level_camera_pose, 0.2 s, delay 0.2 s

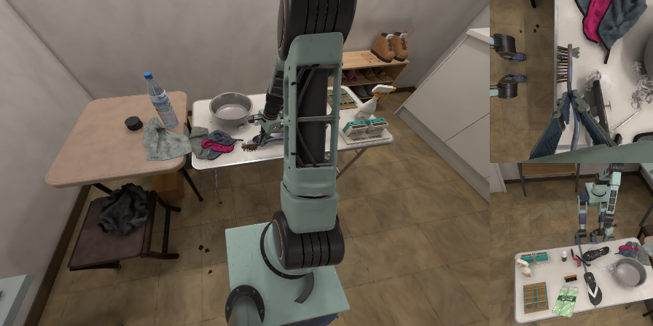R 89 631 550, -9 99 6, -45 -9 89, 9. Base. Camera 730, 0 83 56, 100 0 0
R522658388491599506455491589009 B500500500

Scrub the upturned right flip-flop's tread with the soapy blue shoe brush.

R521673387492600504456493590000
